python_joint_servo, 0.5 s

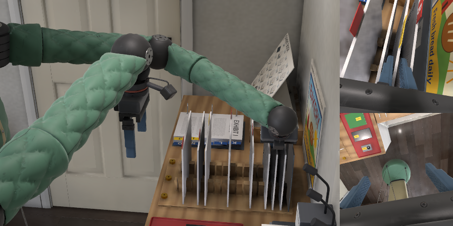R joints 98 48 -82 123 -79 98 -104, 625 -148 488, 0 0 -100, 0 -100 0, 110. L joints 80 29 -93 66 53 -104 128, 976 338 210, -1 64 -76, 100 2 0, 13. Torso joints 816. Base. Camera 869 -1155 1081, -14 88 -46, 99 15 -2
right.servo_j([1.702, 0.831, -1.432, 2.144, -1.376, 1.718, -1.808])
right.gripper.move(0.110)
left.servo_j([1.391, 0.505, -1.617, 1.145, 0.926, -1.817, 2.230])
left.gripper.move(0.013)
torso.move(0.816)
base.move(0.000, 0.000, 0.000)

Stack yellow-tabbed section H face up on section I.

right.servo_j([1.702, 0.831, -1.433, 2.142, -1.377, 1.718, -1.809])
left.servo_j([1.390, 0.504, -1.617, 1.143, 0.925, -1.818, 2.229])
left.gripper.move(0.000)
